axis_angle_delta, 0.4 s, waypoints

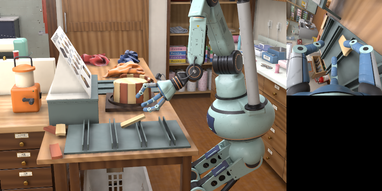R 389 287 113, 86 8 -50, -49 -4 -87, 56, tips 0 -37 146, 31 18 146, -31 18 146. Base. Camera 448 1831 633, -4 -95 -30, -100 4 0

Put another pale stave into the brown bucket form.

position: 0.0 -0.1 -0.8; gripper: 5.9; thumb: 0.0 0.0 0.0; index: 0.1 0.1 0.0; middle: -0.1 0.1 0.0
base: 0.0 0.0 0.0
